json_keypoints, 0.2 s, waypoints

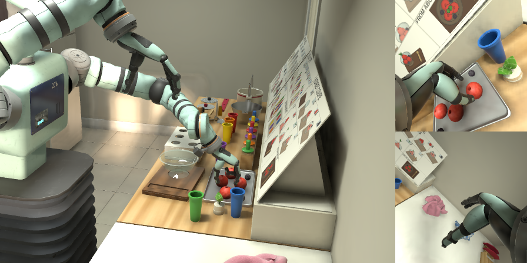R 481 -291 462, 0 0 -100, 100 0 0, 81, tips 13 -10 103, 18 89 104, 3 90 105. L 598 140 60, -1 0 -100, -98 -18 1, 27, tips 13 -12 105, 13 -66 106, 5 -36 61. Base. Camera 717 -1072 697, -17 92 -36, 98 19 3
{"right": {"points": [480.5, -290.7, 582.5, 430.2, -290.5, 462.5, 530.8, -290.5, 462.5], "thumb": [12.6, -10.4, 103.3], "index": [17.8, 89.0, 104.3], "middle": [3.4, 89.6, 105.3]}, "left": {"points": [598.9, 139.7, 179.5, 574.5, 136.0, 59.7, 620.8, 144.3, 59.3], "thumb": [12.8, -11.6, 104.8], "index": [13.0, -66.2, 105.8], "middle": [5.1, -36.2, 61.0]}, "base": [0.0, 0.0, 0.000]}

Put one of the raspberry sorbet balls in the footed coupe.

{"right": {"points": [480.4, -290.6, 582.6, 430.0, -290.6, 462.6, 530.6, -290.5, 462.6]}, "left": {"points": [598.7, 139.9, 177.0, 570.7, 135.3, 57.1, 625.6, 145.1, 56.9], "thumb": [12.7, -5.8, 104.7], "index": [13.0, -73.1, 105.5], "middle": [5.0, -36.1, 62.8]}, "base": [0.0, -0.1, 0.000]}
